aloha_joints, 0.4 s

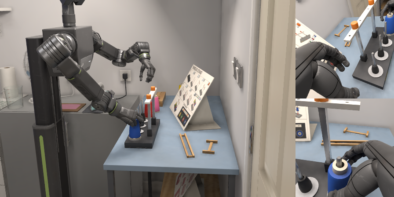R joints -66 107 14 123 -40 -23 173, 411 -254 959, 11 61 -79, 98 -18 0, 57, tips 13 5 105, 20 74 105, 6 74 106, -8 34 53, -18 33 47. L joints 35 54 -37 128 74 -69 23, 408 113 1080, -22 -26 -94, -77 64 0, 40, tips 13 -13 104, 20 -66 105, 6 -65 106, -8 -34 55, -18 -32 50. Torso joints 839. Base. Camera 680 -1673 1449, -14 96 -25, 99 13 -3
[0.607, 0.934, -0.648, 2.238, 1.291, -1.206, 0.400, 0.50, 0.013, -0.013, 0.104, 0.020, -0.066, 0.105, 0.006, -0.065, 0.106, -0.008, -0.034, 0.055, -0.018, -0.032, 0.050, -1.158, 1.875, 0.249, 2.147, -0.692, -0.401, 3.023, 0.70, 0.013, 0.005, 0.105, 0.020, 0.074, 0.105, 0.006, 0.074, 0.106, -0.008, 0.034, 0.053, -0.018, 0.033, 0.047, 0.839, 0.000, 0.000, 0.000]

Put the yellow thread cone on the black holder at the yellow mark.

[0.607, 0.935, -0.648, 2.239, 1.291, -1.206, 0.402, 0.49, 0.013, -0.013, 0.104, 0.020, -0.065, 0.105, 0.006, -0.065, 0.106, -0.008, -0.034, 0.055, -0.017, -0.032, 0.049, -1.031, 1.789, 0.167, 2.144, -0.665, -0.313, 2.948, 0.71, 0.013, 0.004, 0.105, 0.020, 0.074, 0.105, 0.006, 0.074, 0.106, -0.008, 0.034, 0.055, -0.017, 0.033, 0.048, 0.839, 0.000, 0.000, 0.000]
